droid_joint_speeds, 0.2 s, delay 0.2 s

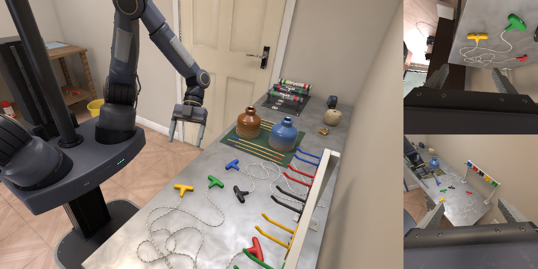R joints -8 -51 -11 114 19 66 107, 244 -244 474, 74 56 -38, 67 -63 38, 110. L joints -37 29 -70 123 63 66 37, 390 178 156, 24 -68 -69, 95 31 2, 88. Torso joints 515. Base. Camera 777 -297 601, -46 69 -56, 83 56 2

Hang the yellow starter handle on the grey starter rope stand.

[0.00, 0.01, 0.01, -0.01, 0.00, 0.01, 0.01, 0.00, 0.10, 0.40, 0.31, 0.01, 0.52, -0.27, -0.08, 0.20, -0.004, 0.000, 0.000, 0.00]
